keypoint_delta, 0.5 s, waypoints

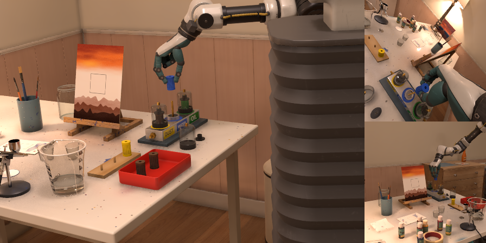R -64 436 1771, 0 100 0, -99 0 14, 15, tips 15 31 124, 24 61 125, 5 62 125, -10 43 56, -22 42 51. Base. Camera 1338, -2 31 95, 100 6 0

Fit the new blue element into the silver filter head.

R501527504486500500514500497t501518494i498491497m500491496r500500500l500500500 B500500500
